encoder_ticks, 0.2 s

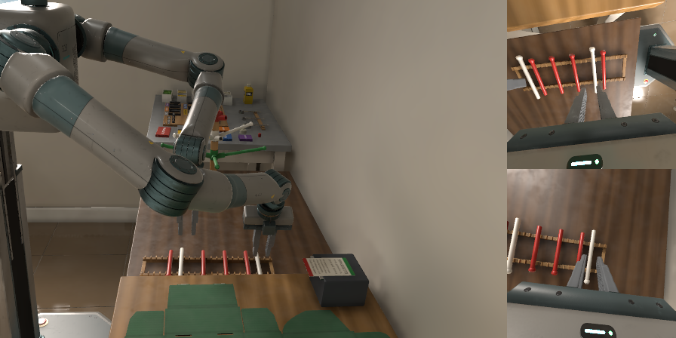R joints 61 32 -84 77 84 -61 -49, 656 -141 74, 0 34 -94, 100 -1 0, 25. L joints 82 -8 -115 92 83 -77 15, 443 -115 126, -1 18 -98, -100 -3 0, 25. Torso joints 799. Base. Camera 439 -1296 803, 14 92 -38, 99 -12 8
2748,2414,1090,2924,2999,1350,1495,25,2977,1952,740,3091,2992,1175,2214,25,799,0,0,2048

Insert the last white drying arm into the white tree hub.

2748,2413,1090,2923,2998,1350,1496,25,2933,1914,714,3033,2967,1194,2192,25,800,0,0,2048
